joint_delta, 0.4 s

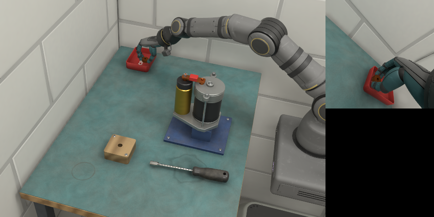R joints 11 51 -17 64 42 23 -38, 683 -201 64, 16 -7 -98, 97 -19 17, 17, tips 12 24 104, 18 53 105, 4 55 105. Torso joints 465. Base. Camera 320 977 901, 18 -73 -66, -96 -27 4

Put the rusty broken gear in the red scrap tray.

R425640277345474515843485t503514496i499492498m500496498 B500500500
